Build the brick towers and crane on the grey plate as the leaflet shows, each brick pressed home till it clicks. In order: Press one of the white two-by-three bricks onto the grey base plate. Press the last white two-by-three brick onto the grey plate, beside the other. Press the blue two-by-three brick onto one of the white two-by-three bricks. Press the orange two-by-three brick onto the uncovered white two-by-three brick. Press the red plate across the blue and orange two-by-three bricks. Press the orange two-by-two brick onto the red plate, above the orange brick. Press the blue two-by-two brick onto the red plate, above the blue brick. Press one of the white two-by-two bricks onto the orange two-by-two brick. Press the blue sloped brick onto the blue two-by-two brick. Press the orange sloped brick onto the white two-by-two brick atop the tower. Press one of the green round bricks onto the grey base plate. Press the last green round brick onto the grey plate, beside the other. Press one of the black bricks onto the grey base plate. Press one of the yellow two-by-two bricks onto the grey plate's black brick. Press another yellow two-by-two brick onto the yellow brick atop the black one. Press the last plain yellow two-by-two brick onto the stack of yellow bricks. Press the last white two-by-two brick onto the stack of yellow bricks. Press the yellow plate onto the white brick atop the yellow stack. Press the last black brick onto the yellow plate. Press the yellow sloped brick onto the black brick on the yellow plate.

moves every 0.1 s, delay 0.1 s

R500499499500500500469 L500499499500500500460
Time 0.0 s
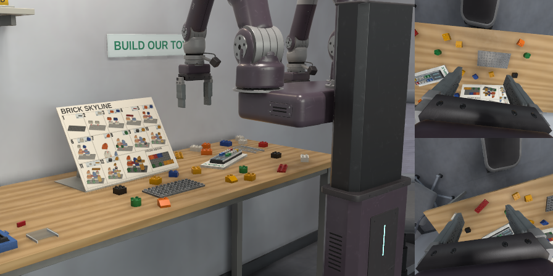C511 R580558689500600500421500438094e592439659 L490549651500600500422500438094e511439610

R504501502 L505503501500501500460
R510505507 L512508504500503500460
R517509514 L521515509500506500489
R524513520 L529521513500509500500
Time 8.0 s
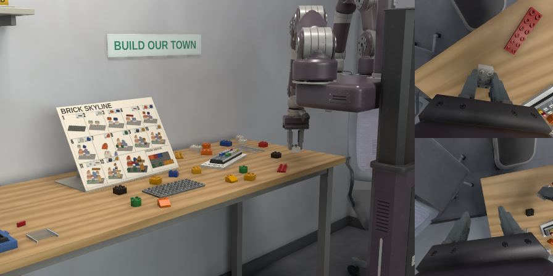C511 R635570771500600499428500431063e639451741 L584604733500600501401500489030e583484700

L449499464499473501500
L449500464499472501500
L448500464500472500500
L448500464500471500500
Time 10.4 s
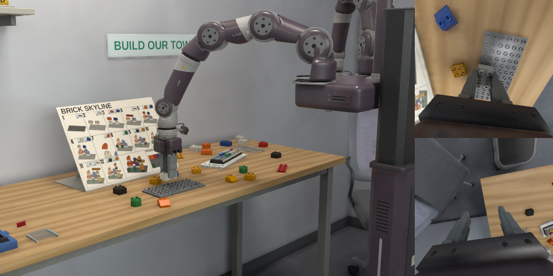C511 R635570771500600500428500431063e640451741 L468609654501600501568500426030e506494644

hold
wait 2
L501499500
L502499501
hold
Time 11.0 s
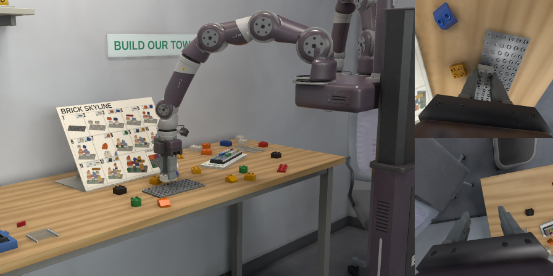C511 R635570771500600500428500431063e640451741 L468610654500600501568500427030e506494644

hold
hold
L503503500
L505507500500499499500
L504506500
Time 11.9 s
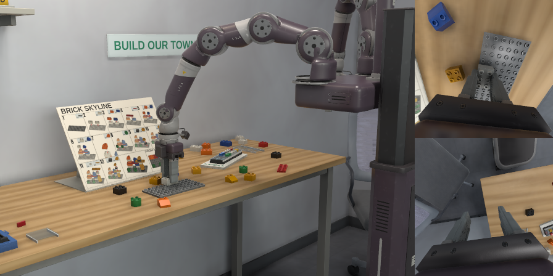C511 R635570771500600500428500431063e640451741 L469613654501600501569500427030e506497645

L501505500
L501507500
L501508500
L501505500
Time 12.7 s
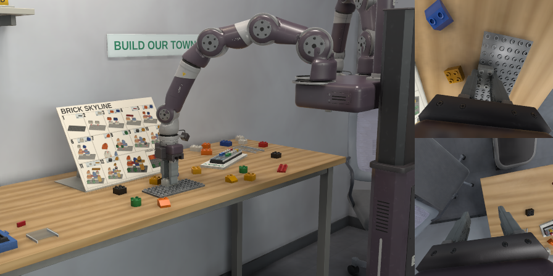C511 R635570771500600500428500431063e639451741 L469614654501600500569500427030e506498645

hold
L501500499501500500516
hold
hold
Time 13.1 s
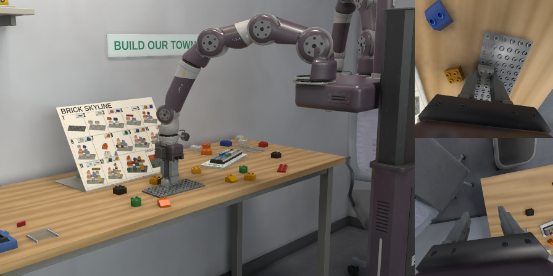C511 R635570771500600500428500431063e640451741 L469614654501600500569500427044e506498645

L501499500500500500500
L501497500
L501490500
L502481500
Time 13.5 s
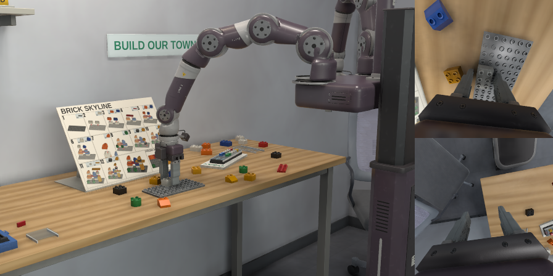C511 R635570771500600500428500431063e640451741 L469614654501600501569500427046e506498645

L509474504500499500500
L519473509500497500500
L531481516500495500500
L542491522500494499500
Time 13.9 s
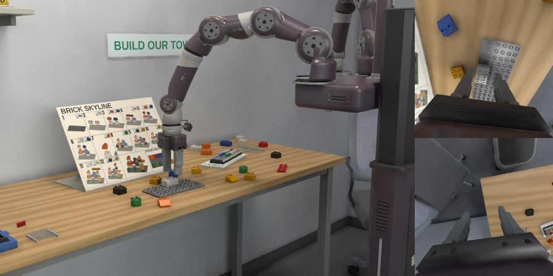C511 R635570771500600500428500431063e640451741 L471606655500600501570500428046e508487646

L546497525500494499500
L547500525500493500500
L547501524500493500500
L547501524501493499500
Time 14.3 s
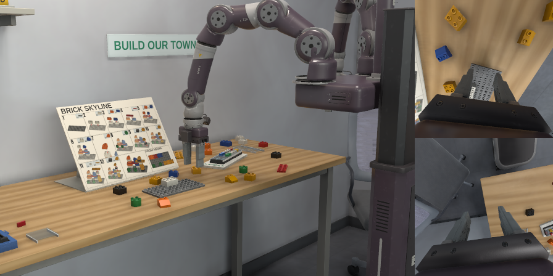C511 R635570771500600500428500431063e640451741 L491602666500600500577500436046e515480656

L547501525501492499500
L547502525500492500500
L547502525500492500500
L547501525500492499500
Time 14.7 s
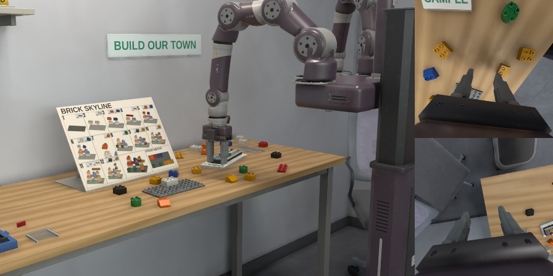C511 R635570771500600500428500431063e640451741 L512603677500600500583500445046e525477668

L547501525500492499500
L546501525501492500500
L546501525500492500500
L546500526500492499500
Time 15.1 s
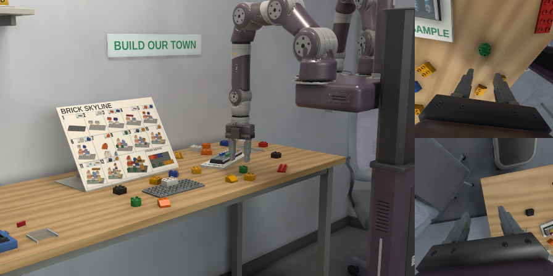C511 R635570771500600500428500431063e640451741 L532604688500600500589500455046e538477681

L545500527501492499500
L546501527501493499500
L545501526500494499500
L542500524500494499500
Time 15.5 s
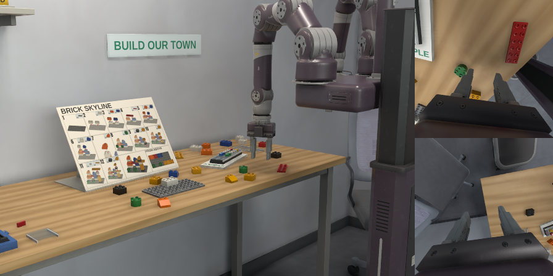C511 R635570771500600500428500431063e640451741 L552604698500600500594500466046e556477690

L536500521501495499500
L529500517501496499500
L521500513500497500500
L515500509500498500500
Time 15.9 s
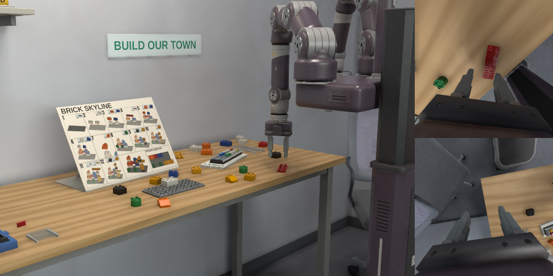C511 R636570771500600500428500431063e639451741 L567605707500600500596500473046e569478698

L508500505
hold
hold
hold
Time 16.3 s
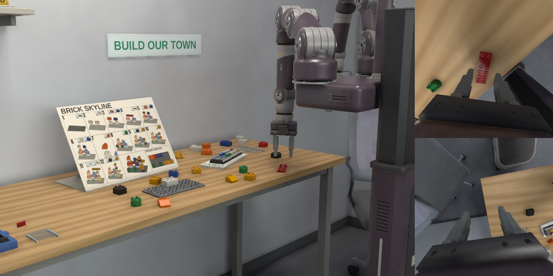C511 R635570771500600500428500431063e639451741 L572605710500600500597500475046e573478701

hold
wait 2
L499499498
hold
hold
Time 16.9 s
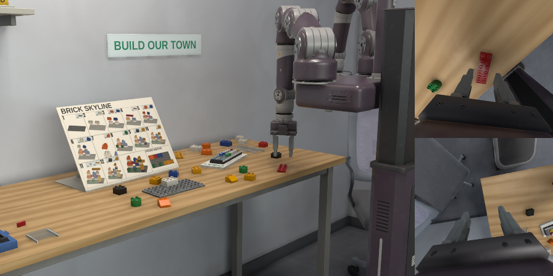C511 R635570771500600500428500431063e640451741 L571605710500600500597500475046e573478701

hold
L500506497
L500514495500499500500
L499518495
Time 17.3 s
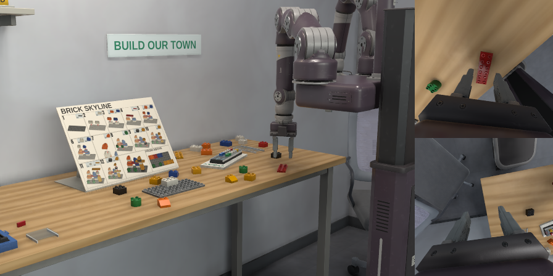C511 R635570771500600500428500431063e640451741 L571607709500600499597500475046e573479701

L499518497501499499500
L500516498
L500513498
L500510499
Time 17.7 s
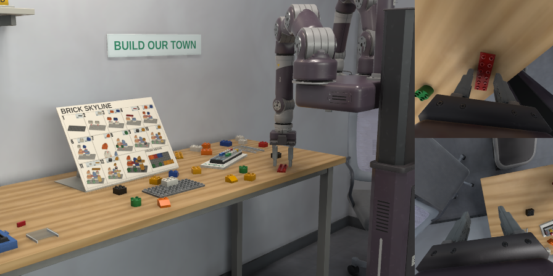C511 R635570771500600500428500431063e640451741 L571615708500600500597499476046e572487699

L500507499
hold
L500500499
hold
L500500499500500500460
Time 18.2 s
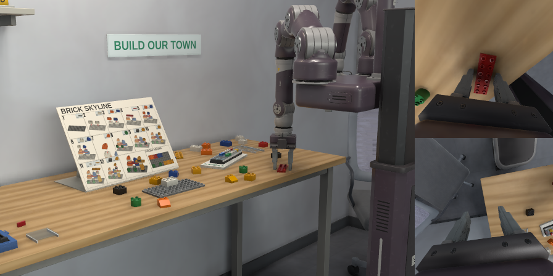C511 R635570771500600500428500431063e639451741 L571618708500600500597500476046e572491699

L500500499500500500460
L500500499500500500469
hold
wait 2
R500504503500495500500 L499491499
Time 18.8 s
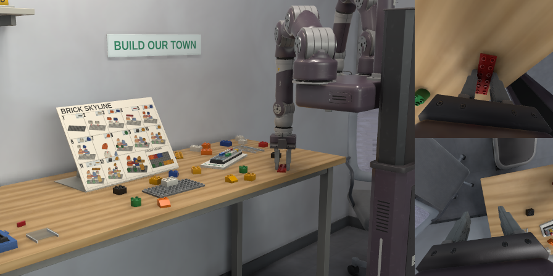C511 R635570771500600500428500431063e639451741 L571618708500600500597500476030e573491699

R500509508500489500500 L497482498
R500513512500483500500 L487477495
R500515514501477500500 L476474491
R500518516501472500500 L465475487
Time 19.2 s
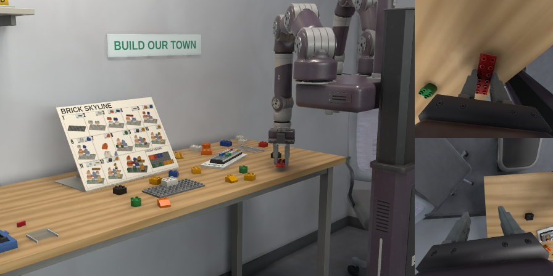C511 R636574775500600499440499420063e639455744 L568611708500600500597500476030e570484698

R500520518501469500500 L458477484
R500520518501468500500 L457478483
R501519517501469500500 L459480483
R501515514501475500500 L466484485
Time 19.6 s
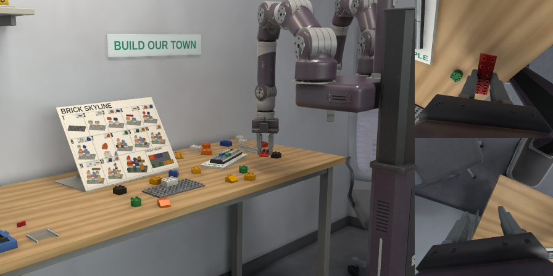C511 R636583783500600499481499402063e639464752 L552600703501600500597499476030e555474693

R501511510501482500500 L474488486
R501509508501485500500 L477490488
R500508507500486501500 L476489489
R500510509500485500500 L468485487
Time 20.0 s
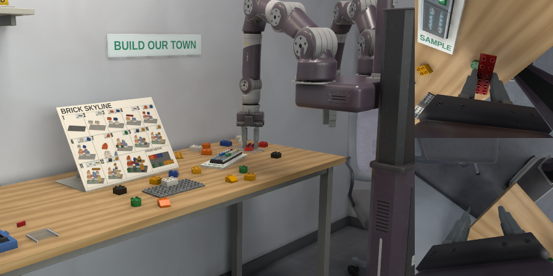C511 R636589789500600500513500401063e639470756 L539594699501600500597499476030e545468688

R500512511501483500500 L460481485500500501500
R500510509501486500500 L456479485
R500507506501490500500 L455477485
R500503503 L455477485
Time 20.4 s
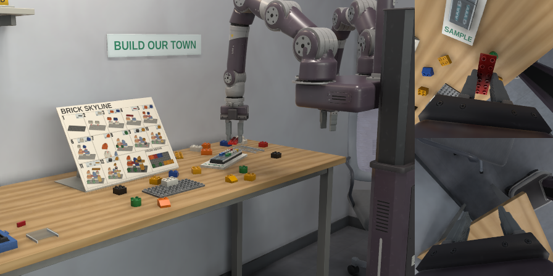C511 R636595793500600499535499406063e639476759 L523587693500600501597500476030e535462678

L455477485
L457479485499500501500
R500498499500500500500 L459480487
L465483489
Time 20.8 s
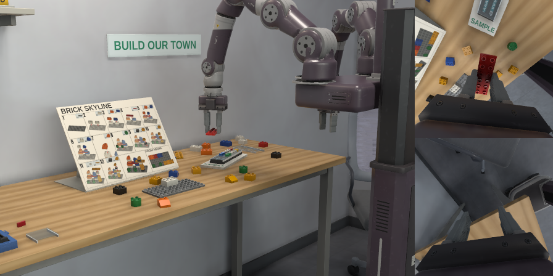C511 R636596794500600500539500408063e639478760 L503577687500600500597500476030e528457668

L472485491
L480489493
L486492495
L493496497
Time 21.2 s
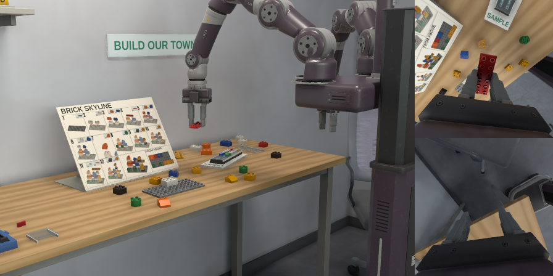C511 R636595794500600500539500408063e639478760 L491571683500600500597500476030e525456662

hold
hold
hold
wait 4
B502501503
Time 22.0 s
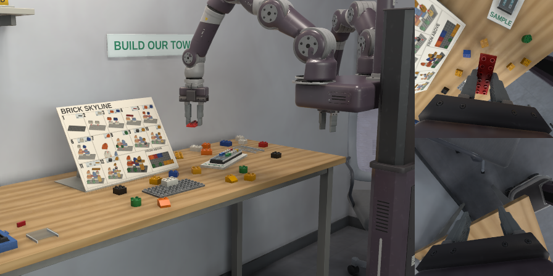C511 R636595794500600500539500408063e639478760 L489570683500600500597500476030e524456661

B507503512
B514507525
L498501499 B521511539
B527515550
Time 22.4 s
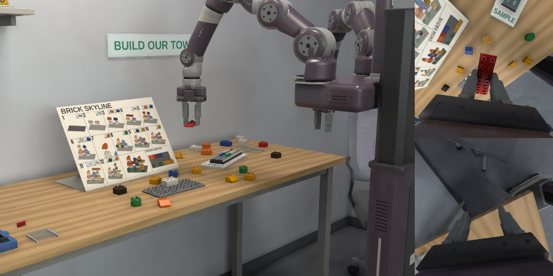C511 R628595796499600500543500410063e632478761 L485570679499600500598501480030e520456659

B532518560
B536520567
B539522571
B540523574
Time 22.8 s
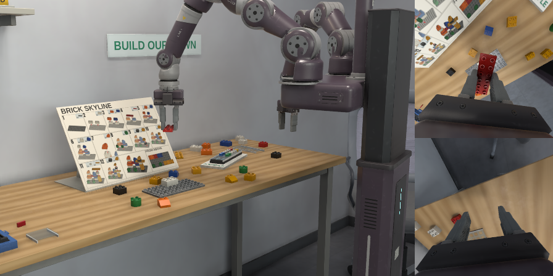C511 R586596798500600500558500418063e597478765 L466570658500600500600500497030e505456644

B539523574
B537522571
R502498498 B535520565
B531517558
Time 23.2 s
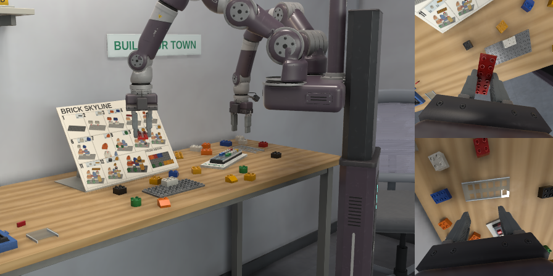C511 R534596790500600500575499433063e552478760 L448571627500600500598500520030e490456622

B526514548
B519510536
B513507524
B506503511
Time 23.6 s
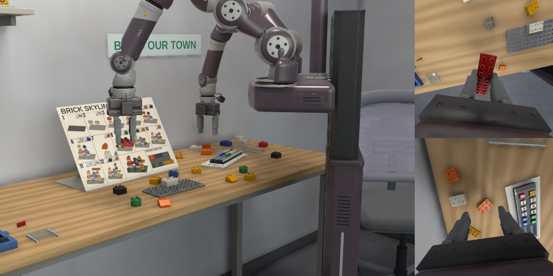C511 R501595778501600500584499445063e523477752 L440571604500600500594500534030e482456606

hold
hold
hold
hold
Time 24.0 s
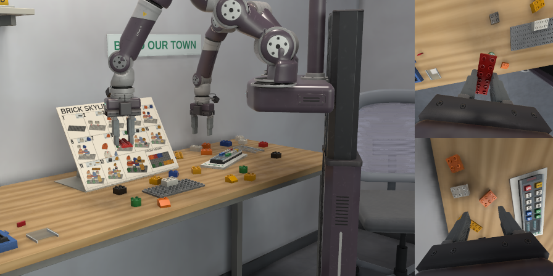C511 R497595776500600500585500447063e520477750 L440570601500600500593500536030e482456603

hold
hold
hold
hold
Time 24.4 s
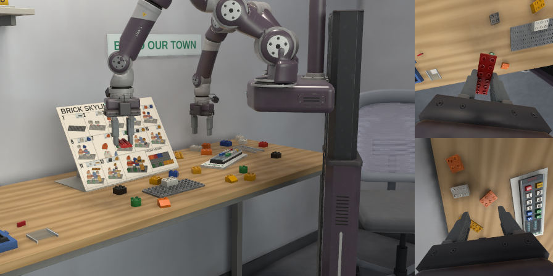C511 R497596777500600500585500447063e520478750 L440570601500600500593500536030e481456604

R498503506
R495507514
R492512522
R489515527
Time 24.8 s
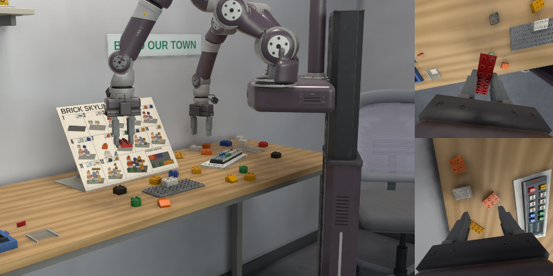C511 R496597780500600500585500447063e519481752 L440570601500600500593500536030e481456604

R489515527500499500500
R491513524
R494509518
R496505512
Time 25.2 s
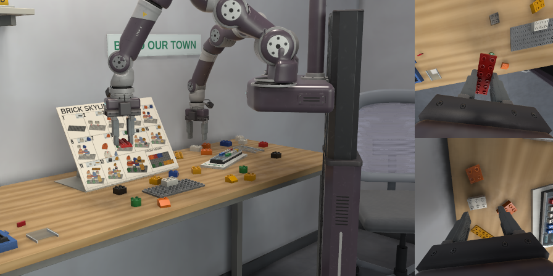C511 R491604791501600499585499447063e518493757 L440570601500600500593500536030e481456604

R498502506
R500500501501500501500
hold
hold
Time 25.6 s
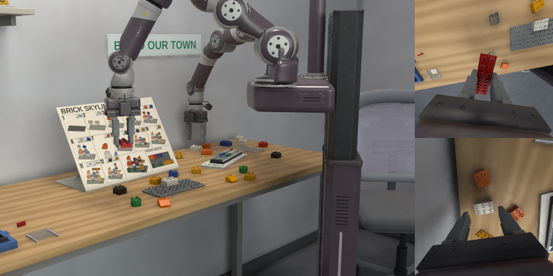C511 R490606795500600499585500448063e518497758 L440570601500600500593500536030e481456604

R501507499
R501515499
R501517499
R500515499
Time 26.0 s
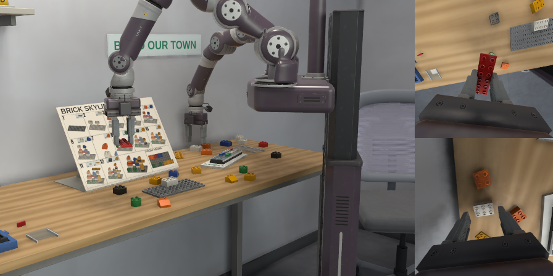C511 R490609795500600500585500447063e518500758 L440570601500600500593500536030e481456604

R501513499
R501509499
hold
hold
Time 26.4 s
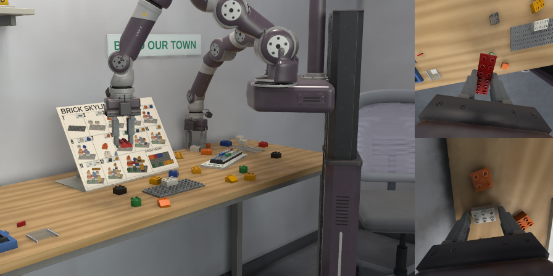C511 R490615795500600500585500447063e518506758 L440570601500600500593500536030e481456604

hold
R501499499500500500460
R501499499500500500460
R501499499501500500460
